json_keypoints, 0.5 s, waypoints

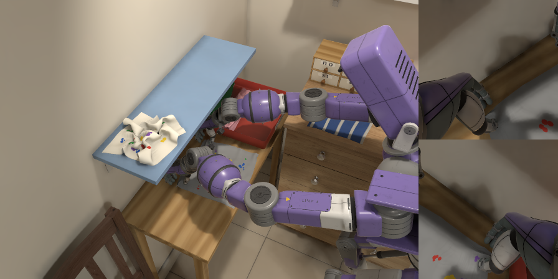R 757 -65 22, 0 0 -100, 100 5 0, 31, tips 15 24 125, 21 70 125, 4 70 126, -13 70 122. L 746 149 21, 0 0 -100, -100 -4 0, 31, tips 15 -24 124, 21 -69 125, 4 -70 125, -12 -70 122. Base. Camera 192 827 1168, 35 -58 -73, -87 -48 -4
{"right": {"points": [756.5, -64.7, 142.2, 731.5, -65.7, 22.1, 782.2, -63.4, 22.2], "thumb": [15.0, 24.2, 124.6], "index": [21.2, 70.0, 125.5], "middle": [4.2, 69.9, 125.6], "ring": [-12.6, 70.5, 121.9]}, "left": {"points": [746.2, 148.7, 141.4, 720.8, 147.5, 21.4, 771.3, 149.7, 21.3], "thumb": [14.8, -24.0, 124.3], "index": [21.1, -69.3, 125.4], "middle": [3.8, -69.8, 125.3], "ring": [-12.3, -70.5, 121.6]}, "base": [0.0, 0.0, 0.000]}

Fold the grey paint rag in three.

{"right": {"points": [755.2, -64.0, 133.6, 733.9, -64.8, 13.5, 777.4, -62.7, 13.7], "thumb": [15.8, 30.3, 123.5], "index": [21.3, 67.0, 124.5], "middle": [4.2, 67.9, 124.6], "ring": [-12.6, 64.5, 121.9]}, "left": {"points": [743.0, 148.8, 132.0, 721.2, 147.7, 12.0, 764.6, 149.6, 12.0], "thumb": [15.7, -30.1, 123.2], "index": [21.1, -66.3, 124.4], "middle": [3.8, -67.8, 125.3], "ring": [-12.3, -64.5, 121.6]}, "base": [0.1, 0.0, 0.000]}
